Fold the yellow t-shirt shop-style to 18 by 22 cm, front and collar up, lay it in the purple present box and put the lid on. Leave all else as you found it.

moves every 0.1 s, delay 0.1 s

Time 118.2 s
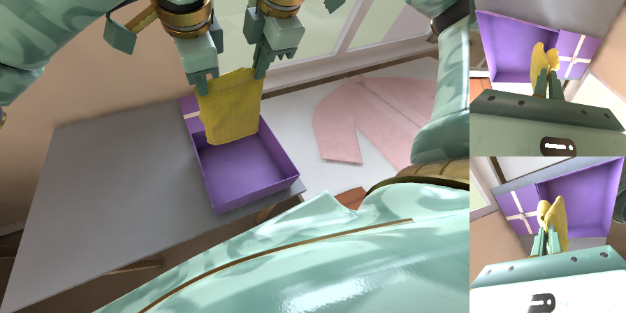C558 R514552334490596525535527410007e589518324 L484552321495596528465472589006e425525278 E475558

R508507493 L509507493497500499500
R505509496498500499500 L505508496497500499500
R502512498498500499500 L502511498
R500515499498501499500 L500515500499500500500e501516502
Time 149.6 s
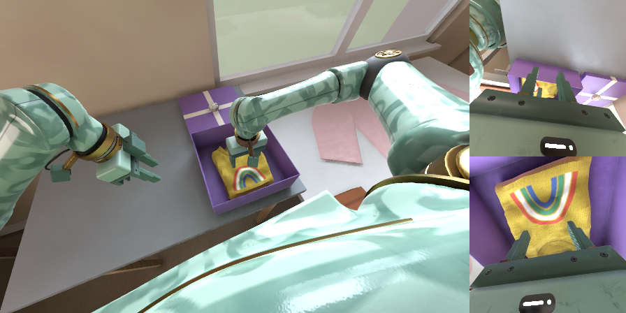C558 R509618316500600500407500464075e579549329 L450591293524596511464499593036e389570244 E475558

R494464514502500502500
R491464524503499502500
R487466533505499502500
R484474539505500502500
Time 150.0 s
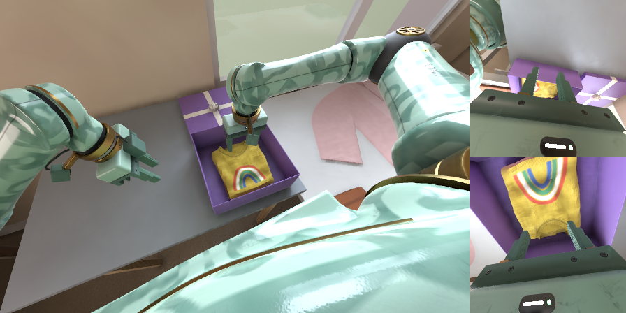C558 R505602325497600504407499464075e579540330 L450591293524597511464499593036e389570244 E475558

R483483541505500502500
R483492542505499502500
R482498543506499502500
R482502544507500502500
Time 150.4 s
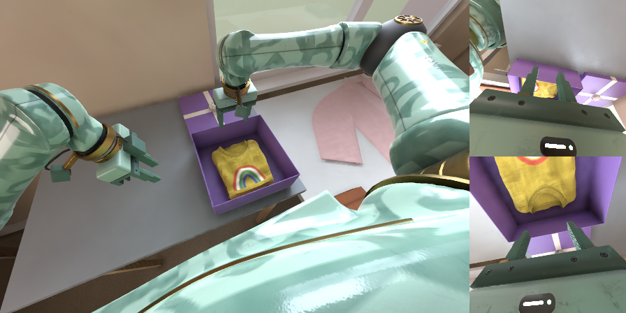C558 R498596343494599511407499463075e575536331 L450591293524597511464499593036e389570244 E475558

R481503545507500503500
R481503545506499503500
R482504544506499503500
R483506542506500503500
